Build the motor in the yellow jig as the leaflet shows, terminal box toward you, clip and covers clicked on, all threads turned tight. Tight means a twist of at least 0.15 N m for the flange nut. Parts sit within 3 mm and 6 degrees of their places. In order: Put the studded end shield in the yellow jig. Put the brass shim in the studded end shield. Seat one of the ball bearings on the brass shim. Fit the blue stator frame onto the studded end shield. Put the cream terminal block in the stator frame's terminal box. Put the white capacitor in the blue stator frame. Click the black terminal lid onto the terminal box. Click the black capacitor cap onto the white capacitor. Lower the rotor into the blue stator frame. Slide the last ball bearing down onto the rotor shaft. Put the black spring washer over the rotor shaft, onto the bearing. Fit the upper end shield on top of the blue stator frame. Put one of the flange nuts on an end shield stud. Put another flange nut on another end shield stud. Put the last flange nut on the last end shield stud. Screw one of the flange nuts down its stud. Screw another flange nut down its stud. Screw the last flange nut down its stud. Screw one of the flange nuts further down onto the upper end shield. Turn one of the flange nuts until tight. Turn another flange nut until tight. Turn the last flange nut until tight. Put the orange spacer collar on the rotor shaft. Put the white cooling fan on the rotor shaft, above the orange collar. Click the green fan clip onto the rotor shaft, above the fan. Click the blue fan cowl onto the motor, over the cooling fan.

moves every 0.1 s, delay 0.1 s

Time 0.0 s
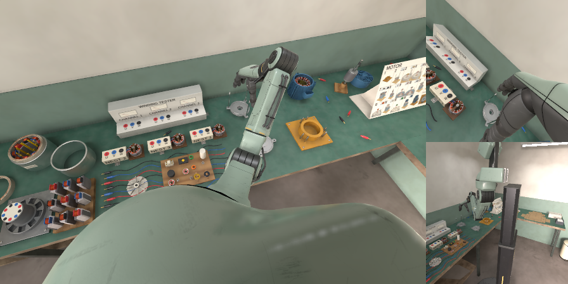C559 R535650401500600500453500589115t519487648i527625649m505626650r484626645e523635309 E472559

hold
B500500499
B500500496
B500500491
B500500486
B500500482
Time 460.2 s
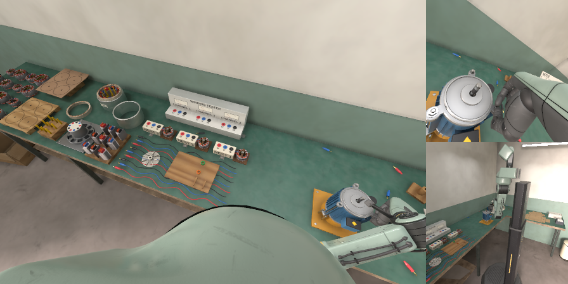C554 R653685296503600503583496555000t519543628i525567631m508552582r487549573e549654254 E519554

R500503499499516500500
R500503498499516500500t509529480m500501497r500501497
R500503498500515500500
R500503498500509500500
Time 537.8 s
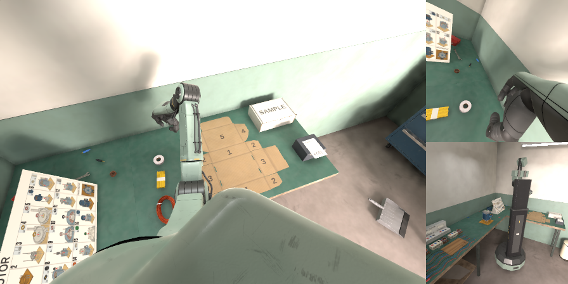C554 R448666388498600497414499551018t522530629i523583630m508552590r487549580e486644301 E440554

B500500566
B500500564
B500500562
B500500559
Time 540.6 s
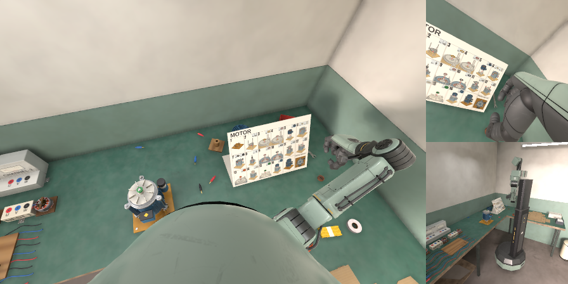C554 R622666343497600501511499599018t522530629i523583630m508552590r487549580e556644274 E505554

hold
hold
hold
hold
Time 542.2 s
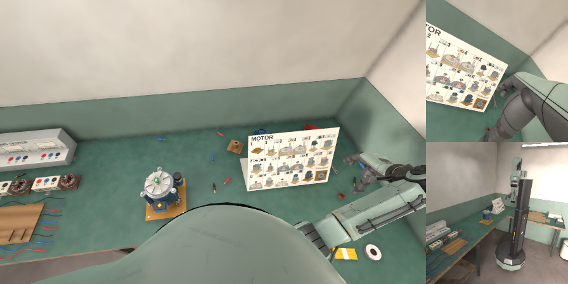C554 R633666329497600502522499598114t520489648i530625649m509619650r487549580e560644267 E512554

R493495509500502500500t500511501i500494500m500487500
R486489519499504500500t500513501i500491500
R478483530498506499500t500512500i500491499m500491500
R471478538498508499500t500511500i500491500m500491500
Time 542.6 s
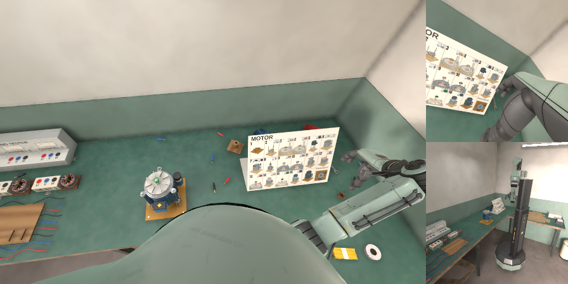C554 R630664333497600501525500597097t520498649i530617650m508613649r487549580e559644269 E512554

R468475543499509499500t500511500i500490500m500489500
R468475544499510500500t500511500i500489500m500489500
R468477544499510500500t500511500i500489500m500489500
R468479544499510500500t500510500i500489500m500494500
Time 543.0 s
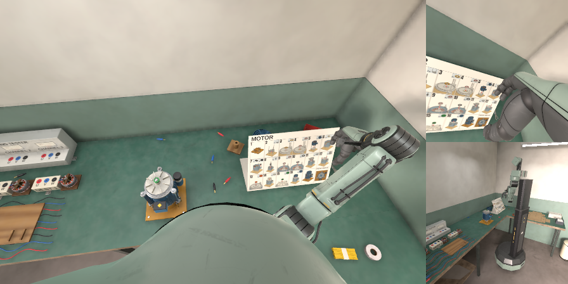C554 R617654350498600499538502592071t520512649i530604650m508601650r487549580e554644280 E512554

R468484544499510500500t500503500i500495500m500495500
R467489544499509499500t500502500i500495500m500496500
R467494544500509499500t500498500i500499500m500500501
R469497544500510500500t500512498i500493499m500495499r500500499
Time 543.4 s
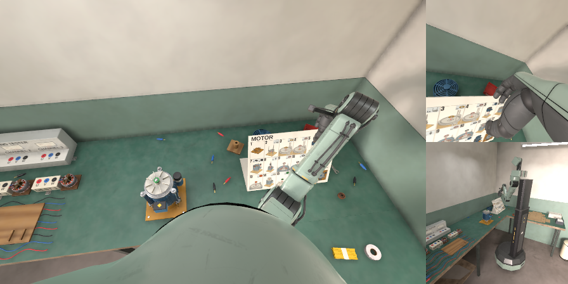C554 R603647370498600497552503585055t520519649i530595650m508593650r487549580e547641293 E512554

R469500543500510500500t499500500i500499500m500499500r500499500
R470501542501510500500t500505500i500497500m500496499r500499500
R471507540501511500500t500496501i500501501m500501501r500500501
R473514538500512499500
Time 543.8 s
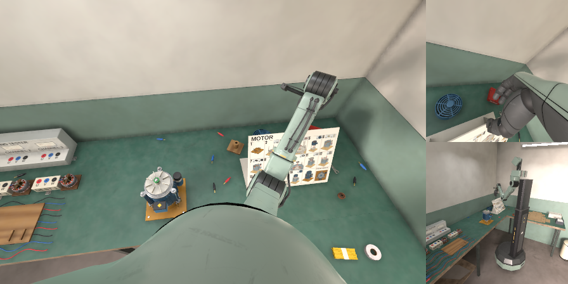C554 R589646389497600498565504576048t519523648i530591650m508590649r487548579e539637304 E512554

R478524531500513499500
R483532524501513499500m500501500
R487537518501513500500
R490539515501513500500
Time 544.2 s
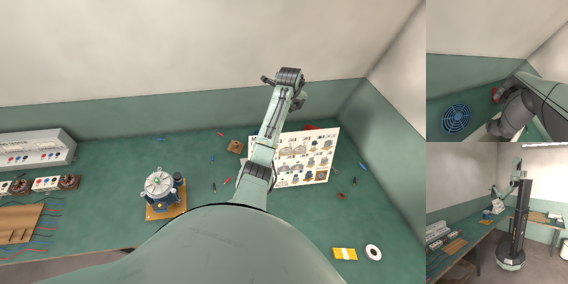C554 R580656403498600498578503562050t519522649i530591650m508591650r487548580e530635310 E512554

R491539514500513499500
R490539514500512499500
R492538511501511500500
R494537508501510500500
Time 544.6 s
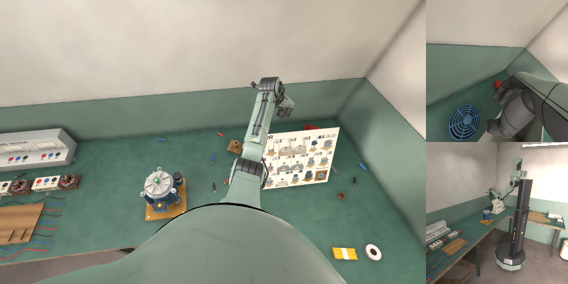C554 R575673410498600498589503546050t519521649i530591650m508591650r487548580e525634314 E512554

R497535504500509500500
R499533502500507500500
R500528500500506500500
R500523500500505500500
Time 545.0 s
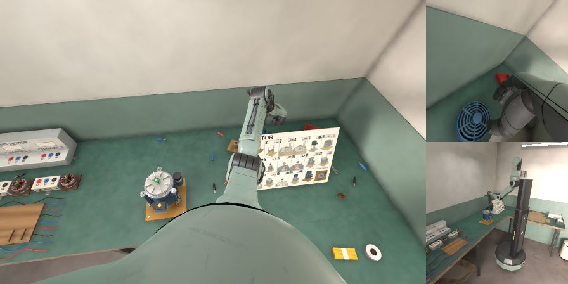C554 R573689413497600499594503533051t520521649i530591650m508591650r487548580e523631317 E512554

R500513500
hold
hold
hold
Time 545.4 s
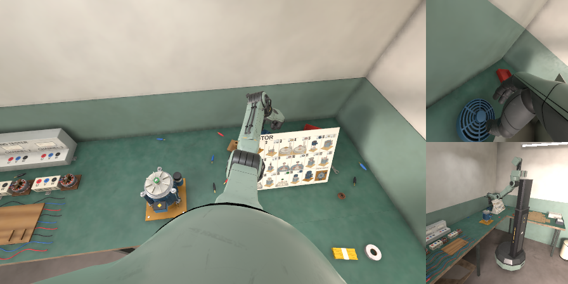C554 R573695413497600499596503529051t520521649i530591650m508591650r487548580e523630318 E512554

hold
R500505500e500506499
R500513500e500514499
R500518500e500520499
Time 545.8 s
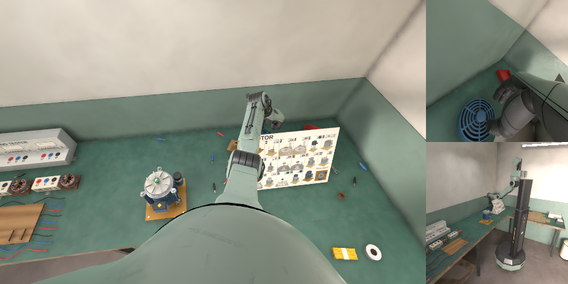C554 R573695413497600499596503529051t520521649i530591650m508591650r487548580e523630318 E512554

R500517500e500519499
R500512500e500513499
R500505500
hold
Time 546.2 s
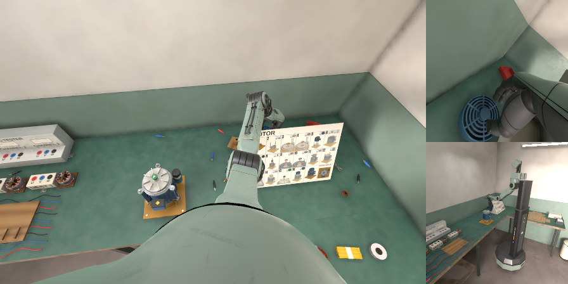C554 R573695412497600499596503529051t520521649i530591650m508591650r487548580e523630317 E512554

hold
hold
R499509503
R497517506501500499500
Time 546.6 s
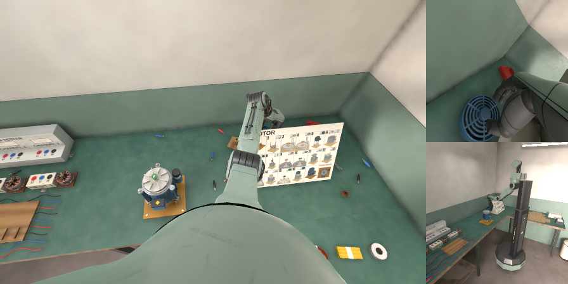C554 R573695413497600499596503529051t520521649i530591650m508591650r487548580e523630318 E512554

R497518506
R498517503
R499512501
R500509500
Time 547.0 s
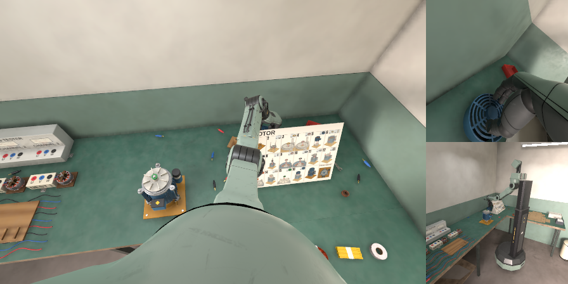C554 R572702415498600499596502529051t520521649i530591650m508591650r487548580e523627321 E512554

hold
R500501500
hold
hold
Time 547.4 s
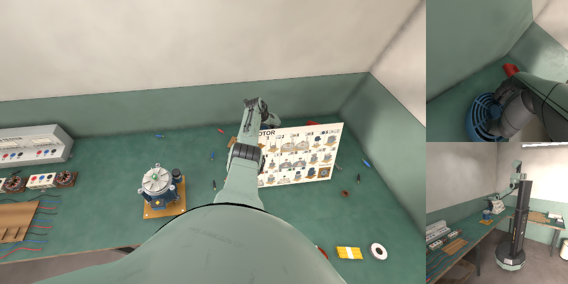C554 R572705415498600500596502529050t520521649i530591650m508591650r487548580e523626322 E512554

hold
Ri501500499
R500502500
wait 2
Rt500502500i500499501m500499500
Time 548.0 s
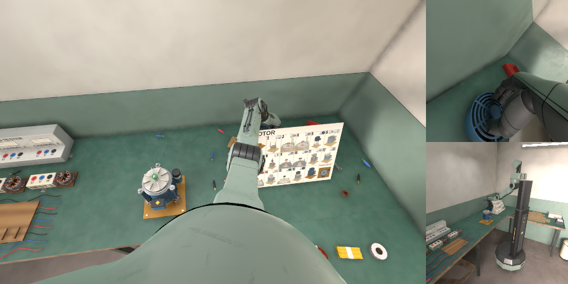C554 R572705415498600500596502529050t519521649i531591649m508590650r487548580e523625322 E512554

R500502500t500505500i499496501m500495500
R500502500500501501500t500505500
Rt500505500i500495500m500495500
R500503499499500501500t500504500i500494500m500496500
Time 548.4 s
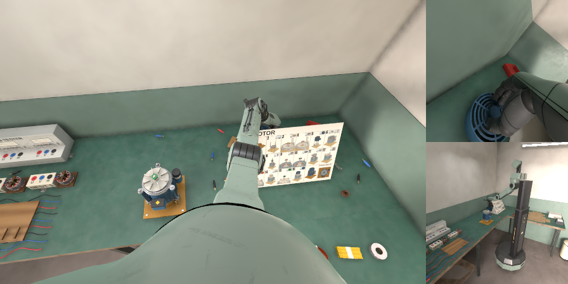C554 R572705415498600500596502528042t520526649i531589650m508586650r487548580e524625322 E512554

Rt500504500i500493500m500496501
Rt500499500m500496501
R498503499i500492499m500495500
Ri500491499m500494499
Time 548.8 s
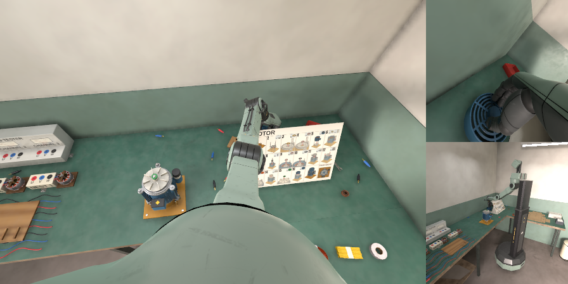C554 R573705415498600500596502529037t520527649i531586651m508581650r487548580e524625322 E512554

Rm500494499
Ri499493500m500495500
Ri499493500m500495500
Ri499493499m500495500
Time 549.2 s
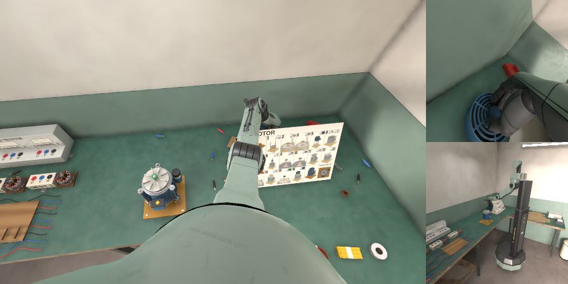C554 R572705415498600500596502529032t520526649i531580651m508574650r487548580e524625322 E512554

Ri500491499m500495500
Ri500492499m500501500
Rm500501500
Ri500493500
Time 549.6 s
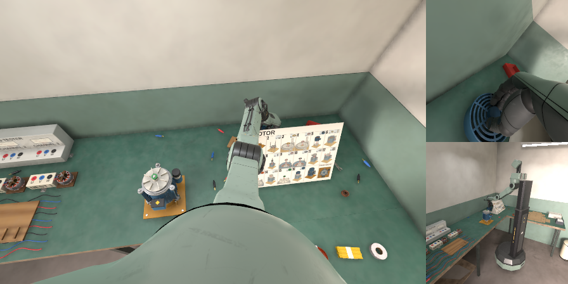C554 R572705415498600500596502529027t520526649i531572650m508572650r487548580e524625322 E512554

hold
Ri500493500
Rt500505499i499496498m500498499
Rt500511498i498494497m500496498r500500498
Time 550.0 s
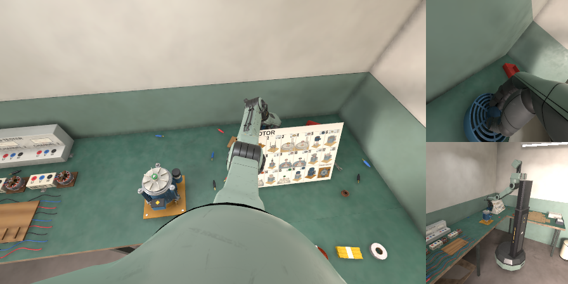C554 R572704415498600500596502529025t520526649i532568651m508573650r487548580e524625322 E512554

Rt501517497i498492496m500493497r500500496
Rt501518497i498491497m500493497
Ri498491497r500500496
R500500499m499492497r500500497
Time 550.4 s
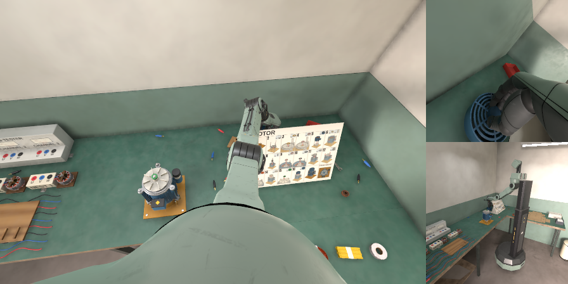C554 R572705415498600500596502529021t519529649i531567650m508572649r487548576e524625322 E512554

R500499499r500500497
R500495500r500500497
R499491500t501511498i499493498m500494498r500501497
R499490500r500501497
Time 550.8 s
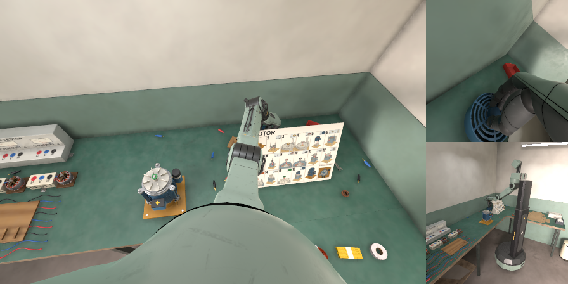C554 R572703415497600499596503529021t519529649i531567650m508572650r487549572e523626321 E512554

R500490500r500501497
Rt501513497m500493497r500501497
Rt502515497i498492497
R500499500t502517496m499492496r500502499
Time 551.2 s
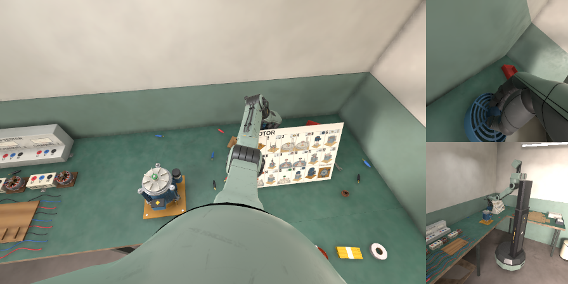C554 R572701415497600499596503529021t519529649i532567650m508572650r487550569e523627320 E512554

Rr500502499
hold
R500496500e500497500
R500489500e500490500
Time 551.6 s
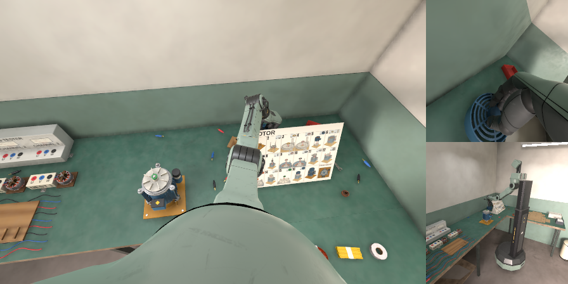C554 R572700415497600499596503529020t519529649i531566650m508571650r487552567e523627320 E512554

R500481500e500483500
R500476499e500481499
R500475499e500481499
R500478500e500480500
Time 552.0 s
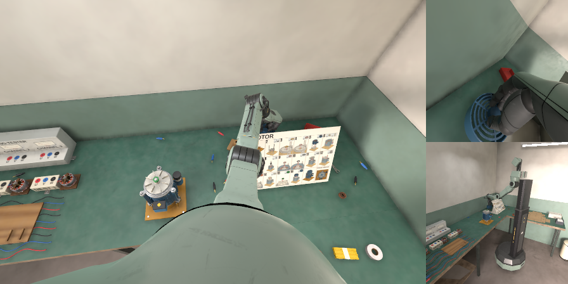C554 R572699415497600499596503529020t519529649i531566650m508572650r487552567e523628320 E512554

R500479500e500480500
R500480500e500479500
R500479500e500479500
R500480500e500479501
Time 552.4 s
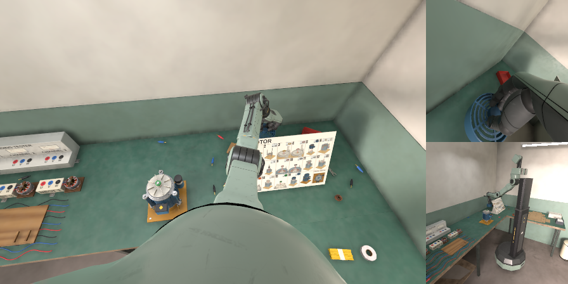C554 R572699415497600499596503529020t519529649i531566650m508572650r487552567e523629320 E512554

R500482500e500479501
R500488500e500480501
hold
hold
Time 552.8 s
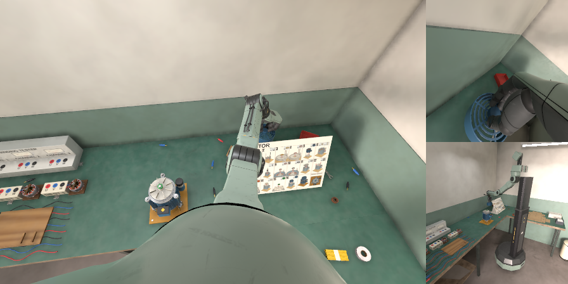C554 R572700415497600499596503529020t519529649i531566650m508572650r487552567e523628320 E512554

hold
hold
hold
R489495498500497500500
R478491497500495500500
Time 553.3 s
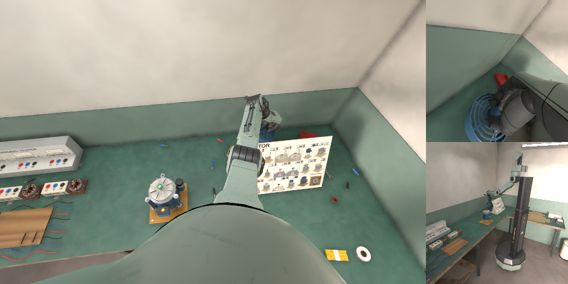C554 R572700415497600499596503529020t519529649i531566650m508572650r487552567e523627320 E512554

R468489495500493500500
R462486494500491500500
R457485493500489500500
R454483493499489500500
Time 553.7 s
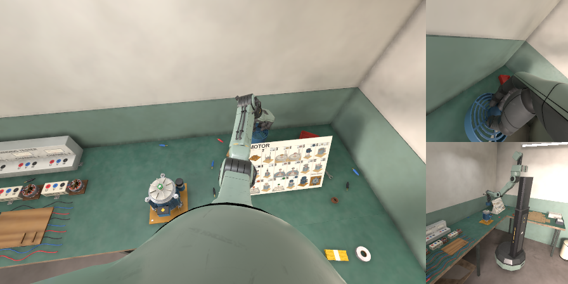C554 R559696413498600499592502539020t519529649i531566650m508572650r487552567e517637313 E512554

R451483492499488500500
R450483491500487501500
R451483487500487501500
R452483484499487500500
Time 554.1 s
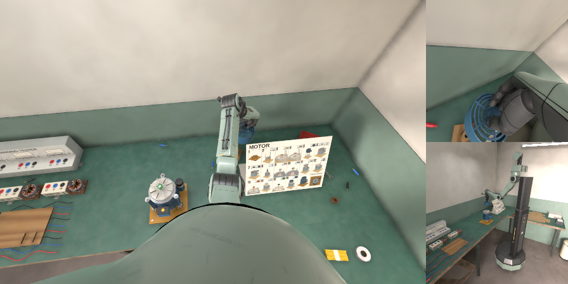C554 R538688409498600499583502555020t519529649i531566650m508572650r487552567e508645305 E512554

R453484480499486500500
R455484476499486501500
R458485472499485501500
R460486469499485501500
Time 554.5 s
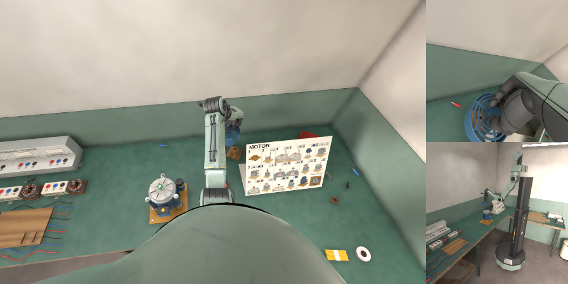C554 R518681401499600499571502571020t519529649i531566650m508572650r487552567e501651295 E512554

R461487466499485501500
R461487466499485501500
R461486466499485500500
R461486466499485500500
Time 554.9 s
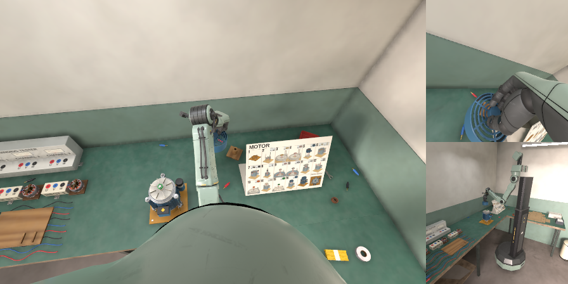C554 R500675386499600498553502585020t519529649i531566650m508572650r487552567e497657284 E512554

R462488466499485501500
R462489467499485501500
R464490467499486501500
R466493468499487501500
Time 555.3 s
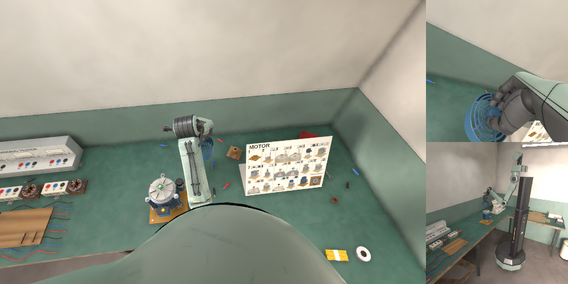C554 R483669371500600498532502595020t519529649i531566650m508572650r487552567e495661274 E512554

R467496470499488500500
R469498471499490500500
R471499472499491501500
R472500472499491501500
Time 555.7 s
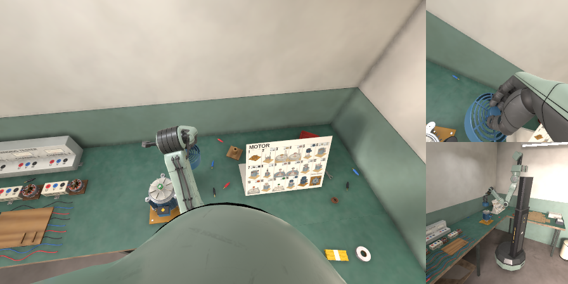C554 R469667357500600498515502599020t519529649i531566650m508572650r487552567e493663265 E512554

R473501473499491500500
R474501473499492500500
R473501473499492501500
R473500473499491501500
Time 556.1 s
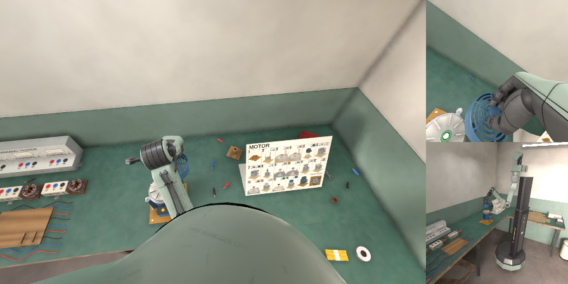C554 R457667345501600498502502600020t519529649i531566650m508572650r487552567e493664259 E512554

R475502475499492500500
R479504478499495500500
R483506482i498493498
R487507486500499501500
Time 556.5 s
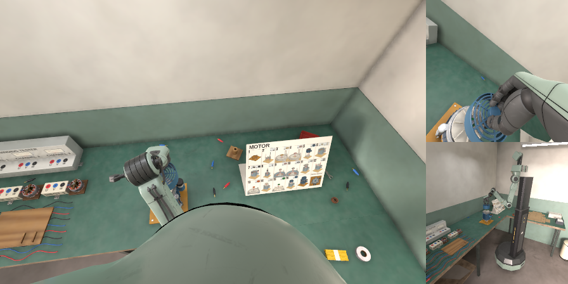C554 R446668334501600498491503600020t519529649i531566650m508572650r487552567e494665254 E512554

R492505491
R497502496
hold
R500500501499500500500
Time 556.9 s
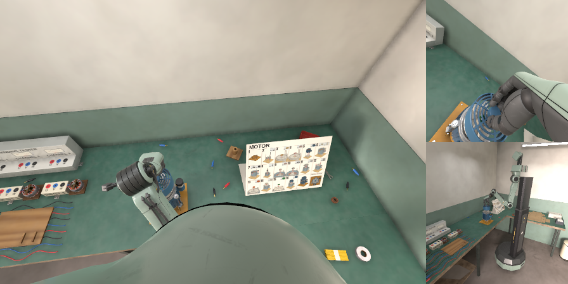C554 R442670330501600498490502599020t520529649i531567651m508572650r487552567e495665251 E512554

hold
hold
R501504499501500502500
R501510498501500504500
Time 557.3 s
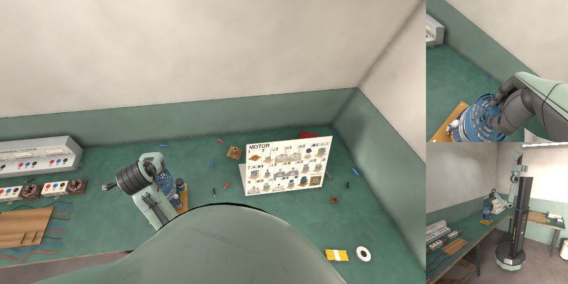C554 R442670330501600497490503599020t520529649i531567651m508572650r487552567e495665251 E512554

R501514498501500504500
R501515500
R501515500
R500514500
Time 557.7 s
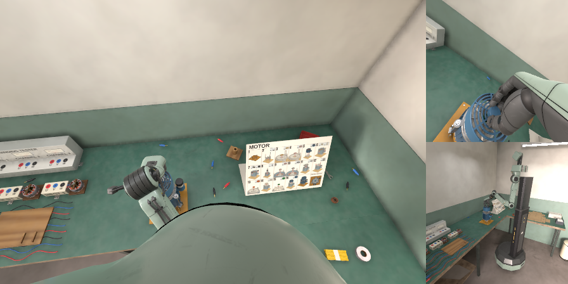C554 R442676330496600498490501599020t520529649i531567651m508572650r487552567e499666247 E512554

R500514500
R500513500
R500509500
hold
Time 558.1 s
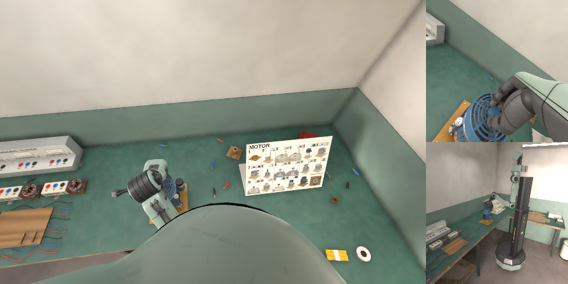C554 R442682330496600498490501599020t520529649i531567651m508572650r487552567e502666244 E512554

hold
hold
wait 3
R500499500t500516496m500491496
hold
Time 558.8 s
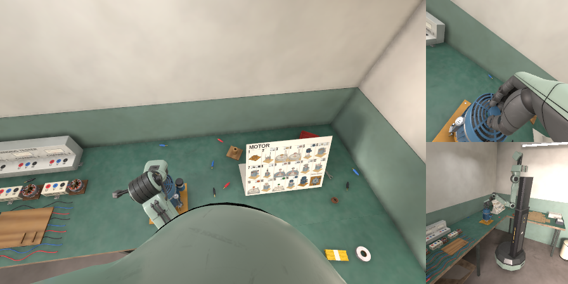C554 R442683330496600498490501599020t520529649i531567651m508572650r487552567e502666243 E512554

hold
hold
R501504499
R501508499
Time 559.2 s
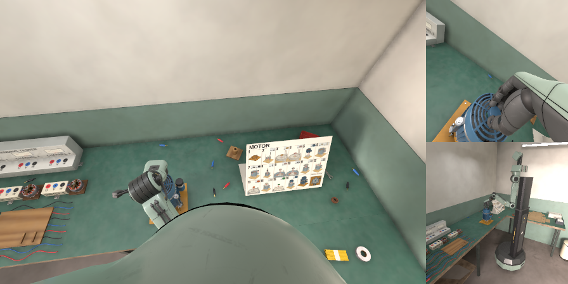C554 R442683330496600498490501599020t519529649i531567651m508572650r487552567e502666243 E512554

R500510499
R500514499
Rt502516497i498492497m500493498
R501514499
